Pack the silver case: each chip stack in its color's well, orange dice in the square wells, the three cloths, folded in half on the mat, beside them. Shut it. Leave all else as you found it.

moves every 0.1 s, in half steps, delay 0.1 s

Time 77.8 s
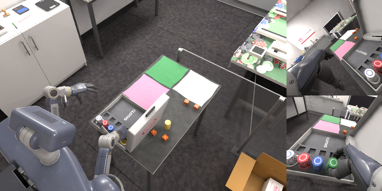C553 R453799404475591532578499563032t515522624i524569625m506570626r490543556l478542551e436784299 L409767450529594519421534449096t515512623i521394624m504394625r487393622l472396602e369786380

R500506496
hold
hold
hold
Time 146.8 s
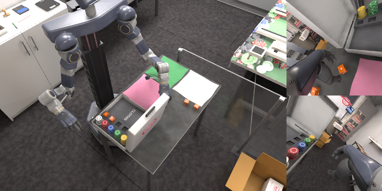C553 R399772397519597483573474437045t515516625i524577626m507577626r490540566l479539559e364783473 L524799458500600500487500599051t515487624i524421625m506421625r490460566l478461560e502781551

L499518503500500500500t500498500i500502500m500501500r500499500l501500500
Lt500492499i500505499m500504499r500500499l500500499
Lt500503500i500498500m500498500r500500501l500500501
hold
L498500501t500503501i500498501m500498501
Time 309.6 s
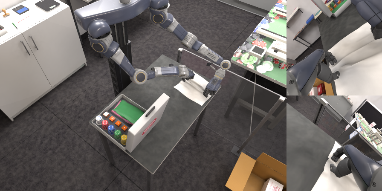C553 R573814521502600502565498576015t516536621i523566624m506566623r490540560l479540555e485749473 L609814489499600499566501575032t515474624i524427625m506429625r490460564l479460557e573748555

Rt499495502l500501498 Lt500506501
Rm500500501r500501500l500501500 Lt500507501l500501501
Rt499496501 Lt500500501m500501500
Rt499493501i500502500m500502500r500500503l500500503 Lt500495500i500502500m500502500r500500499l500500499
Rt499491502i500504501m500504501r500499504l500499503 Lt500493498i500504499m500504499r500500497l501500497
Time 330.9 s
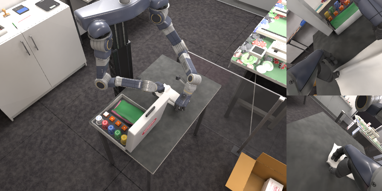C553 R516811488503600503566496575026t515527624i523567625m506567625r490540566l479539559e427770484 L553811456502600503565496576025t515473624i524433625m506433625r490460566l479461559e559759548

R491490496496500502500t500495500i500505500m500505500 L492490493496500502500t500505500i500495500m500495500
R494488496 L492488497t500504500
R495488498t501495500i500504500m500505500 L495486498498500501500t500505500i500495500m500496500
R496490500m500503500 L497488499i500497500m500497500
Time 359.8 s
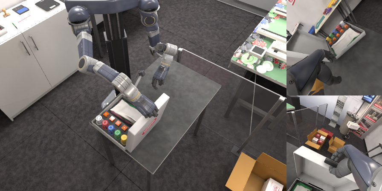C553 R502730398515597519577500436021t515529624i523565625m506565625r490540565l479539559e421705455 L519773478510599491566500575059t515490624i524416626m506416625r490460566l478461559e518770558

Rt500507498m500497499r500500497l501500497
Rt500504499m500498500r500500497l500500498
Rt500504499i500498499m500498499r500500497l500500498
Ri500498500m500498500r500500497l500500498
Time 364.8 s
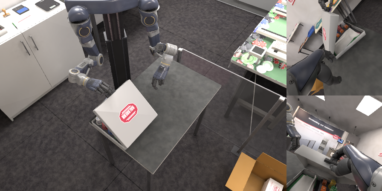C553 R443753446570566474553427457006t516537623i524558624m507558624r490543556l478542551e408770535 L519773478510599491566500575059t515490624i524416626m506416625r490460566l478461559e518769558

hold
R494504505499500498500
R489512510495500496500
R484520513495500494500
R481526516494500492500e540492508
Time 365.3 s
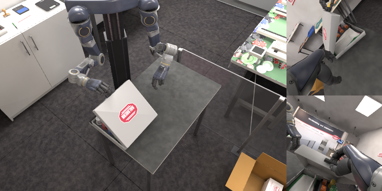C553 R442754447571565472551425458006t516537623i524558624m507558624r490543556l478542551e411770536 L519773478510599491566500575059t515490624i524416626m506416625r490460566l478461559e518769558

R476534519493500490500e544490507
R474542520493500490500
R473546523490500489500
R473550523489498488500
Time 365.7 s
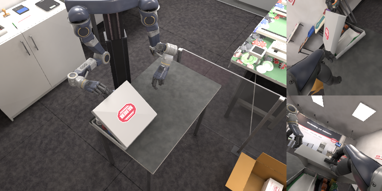C553 R438761450575558469546420462006t516537623i524558624m507558624r490543556l478542551e420768539 L519773478510599491566500575059t515490624i524416626m506416625r490460566l478461559e518769558

R474554520489498488500
R476554519489500488500
R478556518491500487500
R480556517491498487500
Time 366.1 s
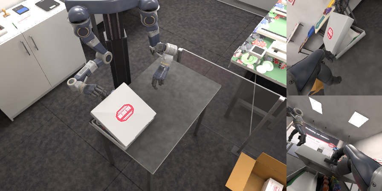C553 R433772454581547464537412469007t516536623i524557624m507558624r490543556l478542551e423767539 L519773478510599491566500575059t515490624i524416626m506416625r490460566l478461559e518769558

R482556514489498488500
R484554513490500489500
R488550511491500491500t500509497i499498499
R490546507491500491500
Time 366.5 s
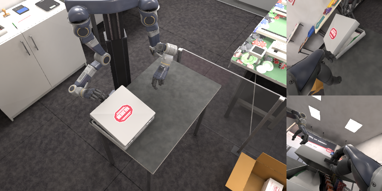C553 R429785457585536461528407476007t516536623i524557624m507558624r490543556l478542551e420768537 L519773478510599491566500575059t515490624i524416626m506416625r490460566l478461559e518769558

R492542506493498490500
R494538505494498492500
R496534505495500494500
R495528503495500496500
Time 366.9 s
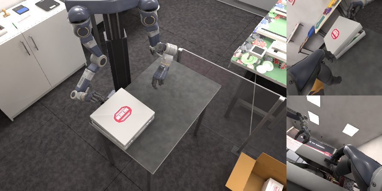C553 R427794459588527460521404482007t516536623i523557624m507558624r490543556l478542551e413770534 L519773478510599491566500575059t515490624i524416626m506416625r490460566l478461559e518769558

R496522502496500497500
R496518502498500496500
R496514502498500496500
R498512501
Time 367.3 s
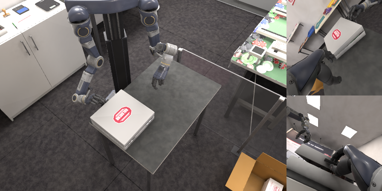C553 R427799459588522458517403485007t516536623i523557624m507558624r490543556l478542551e407771533 L519773478510599491566500575059t515490624i524416626m506416625r490460566l478461559e518769558

R498508501497500499500
R498504501
R498502501
hold
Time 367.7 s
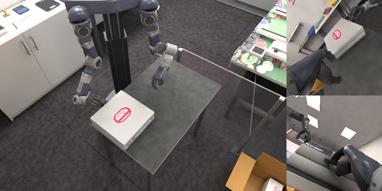C553 R427801459588520458516402487007t516536623i523557624m507558624r490543556l478542551e404771532 L519773478510599491566500575059t515490624i524416626m506416625r490460566l478461559e518769558

hold
Rt500507498i500498500m499498500
Rt500502499i500499500m500499500
Rt500499500i500501500m500501500
Rt500498500i500502500m500502500
Rt500497500i500504500m500504500
hold
Ri500501500
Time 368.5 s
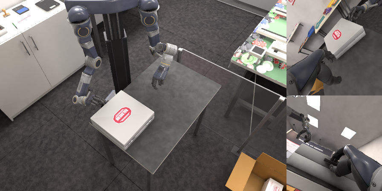C553 R426801459588520458516402487011t516533623i523560624m506560624r490543556l478542551e404771531 L519773478510599491566500575059t515490624i524416626m506416625r490460566l478461559e518769558

hold
Rt500499500i500501500m501503500
R495498507m501504500
R487498514t500497500i500504500m501507501r500499501l500500501
R478494518t500494501i500505501m499506501r500498504l500500503
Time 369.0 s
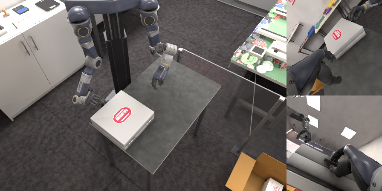C553 R426801460588520458516402487016t516531623i523562624m507564624r490543556l478542551e404771531 L519773478510599491566500575059t515490624i524416626m506416625r490460566l478461559e518769558

R474490520501498502500t499494501i500506501r500499503l500499503
R477488516504498503500t499493501i500507501m499505501r500499506l501498505
R483488511505500504500t499495500l500499503
R487488509505500504500t500498500i500502500m500501500r500500504
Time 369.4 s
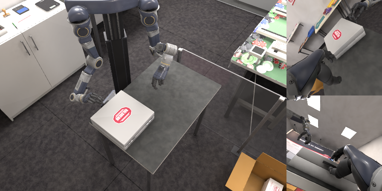C553 R421800463588522459518403485029t515525624i523569625m506570625r490541560l478540555e407771532 L519773478510599491566500575059t515490624i524416626m506416625r490460566l478461559e518769558

R485484510505500504500t500495500i500505500m500504500r500500502l500500502e508498512
R482478509505500506500t500498500i500502500m500501500r500500502e506498515
R480472508507500510500t500493500i500507500m500506500
R480472506507500510500t500498500i500502500m500502500r500500501l501500501
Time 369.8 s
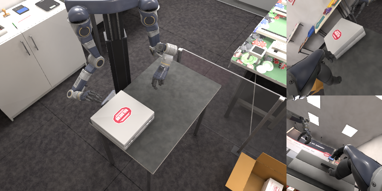C553 R418796465587527460522404482039t515520624i523574626m506574625r490541564l478540558e410770534 L519773478510599491566500575059t515490624i524416626m506416625r490460566l478461559e518769558

R484472504507500510500t500492500i500507500m500507500r500499501
R487470502507500510500t500498500i500501500m500502500
R488468499509500509500t500492500i500508500m500508500l500499501
R490466498510500511500t500498500i500502500m500502500
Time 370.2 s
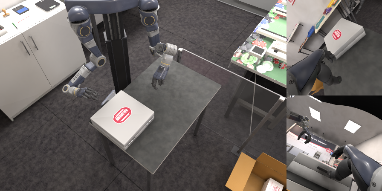C553 R414790466585537461530408476050t515514624i523579626m506579625r490540566l479540559e413770536 L519773478510599491566500575059t515490624i524416626m506416625r490460566l478461559e518769558

R490466498508500512500t500492500i500508500m500508500
R490464498510500511500t500498500i500502500m500502500
R492464497510500511500t500492500i500508500m500508500
R492466497508500512500t500498500i500502500m500502500
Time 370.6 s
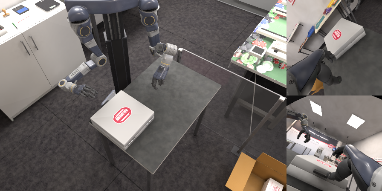C553 R412783465581547465538413469062t515508624i523586626m507586625r490540566l478539559e414769536 L519773478510599491566500575059t515490624i524416626m506416625r490460566l478461559e518769558

R492470497508500512500t500493500i500507500m500507500
R492474497507500510500t500497500i500502500m500502500
R495478498505500506500t500494500i500505500m500505500
R496484500504500503500
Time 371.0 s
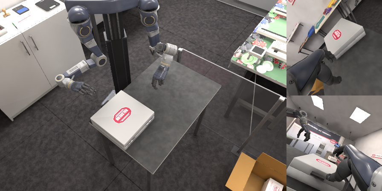C553 R410777464576557468545419463074t515503624i523592626m507592625r490540566l478539559e414770536 L519773478510599491566500575059t515490624i524416626m506416625r490460566l478461559e518769558

R498492501503500501500
hold
hold
hold
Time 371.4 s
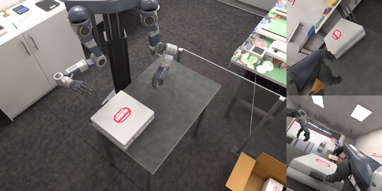C553 R409775464575558470546420461080t515499624i523594626m507594625r490540566l478539559e413770536 L519773478510599491566500575059t515490624i524416626m506416625r490460566l478461559e518769558

hold
hold
hold
hold
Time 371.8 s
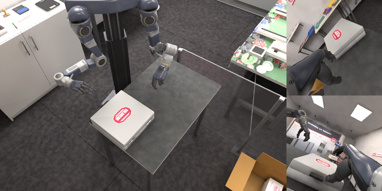C553 R409775464575558470546420461080t515499624i523594626m507594625r490540566l478539559e413770536 L519773478510599491566500575059t515490624i524416626m506416625r490460566l478461559e518769558

hold
hold
hold
hold
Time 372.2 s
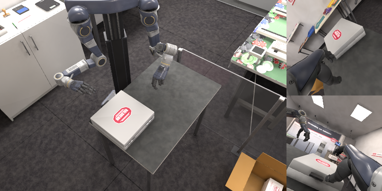C553 R409775464575558470546420461080t515499624i523594626m507594625r490540566l478539559e413770536 L519773478510599491566500575059t515490624i524416626m506416625r490460566l478461559e518769558

done
